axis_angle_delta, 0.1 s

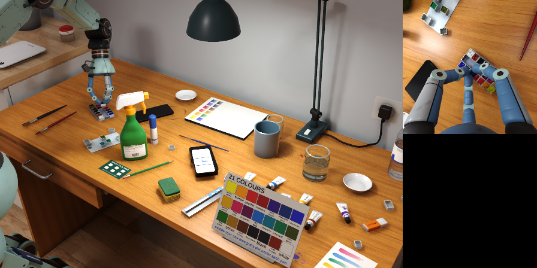R 503 25 805, -35 -29 -89, 24 89 -39, 8, tips 0 -10 144, 14 6 146, -12 3 146. Base. Camera -486 -1078 1615, 68 47 -56, 56 -83 -1

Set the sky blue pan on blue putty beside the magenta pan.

position: 0.0 1.2 -0.5; rotation: 0.41 -0.17 0.89 1.5; gripper: 0.0; thumb: 0.0 0.0 -0.1; index: -0.6 -0.1 -0.3; middle: 0.6 0.1 -0.3
base: 0.0 0.0 0.0
